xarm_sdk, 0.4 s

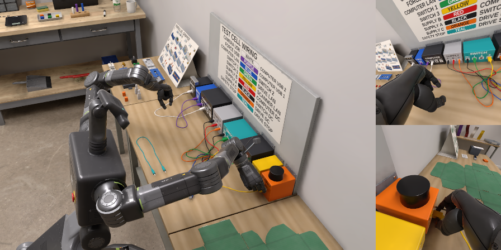R 680 -160 50, 45 -4 -89, -6 -100 1, 5, tips 10 37 122, 15 68 126, 7 45 63, -10 43 56, -22 42 50. L 420 317 240, 13 -22 -97, -87 -50 0, 12, tips 14 -28 124, 15 -66 126, 7 -43 74, -10 -40 66, -21 -39 59. Base. Camera 4 -1066 1183, 28 75 -59, 94 -35 0
right.set_servo_cartesian([679.5, -160.0, 49.8, 179.1, -27.0, -3.0])
right.set_gripper_position(42)
right.move_thumb(9.8, 36.8, 121.8)
right.move_index(14.7, 67.9, 126.2)
right.move_middle(6.8, 45.3, 62.5)
right.move_ring(-10.4, 42.8, 55.6)
right.move_little(-22.0, 41.7, 50.4)
left.set_servo_cartesian([420.5, 316.9, 240.2, -180.0, -14.7, -60.0])
left.set_gripper_position(107)
left.move_thumb(14.4, -27.6, 124.1)
left.move_index(15.0, -66.1, 125.6)
left.move_middle(6.7, -43.3, 73.7)
left.move_ring(-10.3, -40.0, 65.7)
left.move_little(-21.3, -39.3, 59.5)
base.move(0.0, 0.0, 0.0)

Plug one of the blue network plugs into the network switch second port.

right.set_servo_cartesian([679.2, -160.1, 50.1, 179.1, -27.1, -3.0])
right.set_gripper_position(96)
right.move_thumb(13.7, 29.5, 123.8)
right.move_index(14.8, 67.1, 125.6)
right.move_middle(6.8, 44.3, 68.7)
right.move_ring(-10.4, 40.8, 61.6)
right.move_little(-22.0, 40.7, 53.4)
left.set_servo_cartesian([420.2, 317.0, 240.3, -180.0, -14.8, -60.0])
left.set_gripper_position(104)
left.move_thumb(14.5, -27.6, 124.1)
left.move_index(14.8, -66.5, 125.0)
left.move_middle(6.6, -43.4, 73.7)
left.move_ring(-10.4, -39.9, 65.7)
left.move_little(-21.0, -39.4, 59.5)
base.move(-0.2, -0.1, 0.0)
